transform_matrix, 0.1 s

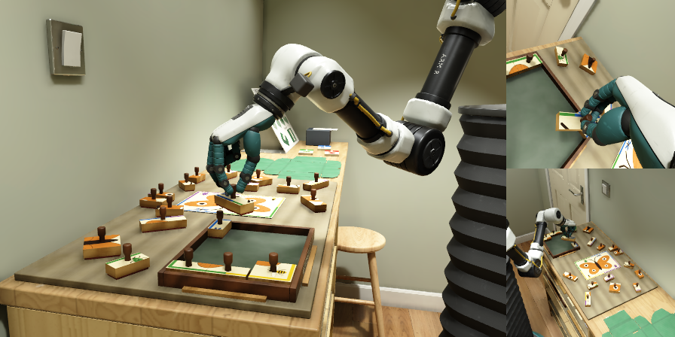R 496 -319 112, 1 -1 -100, 88 -47 1, 3, tips 15 38 124, 24 56 125, 6 55 125, -10 43 56, -22 42 51. Base. Camera 900 265 277, -59 -78 -19, -80 60 1
matrix: 0.470 0.883 0.011 0.496 0.883 -0.470 -0.010 -0.319 -0.003 0.014 -1.000 0.112; gripper: 0.003; thumb: 0.015 0.038 0.124; index: 0.024 0.056 0.125; middle: 0.006 0.055 0.125; ring: -0.010 0.043 0.056; little: -0.022 0.042 0.051
base: 0.000 0.000 0.000

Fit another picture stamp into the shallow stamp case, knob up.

matrix: 0.772 0.636 0.007 0.524 0.636 -0.772 -0.022 -0.312 -0.009 0.021 -1.000 0.112; gripper: 0.000; thumb: 0.016 0.046 0.121; index: 0.022 0.050 0.123; middle: 0.006 0.052 0.123; little: -0.021 0.041 0.052
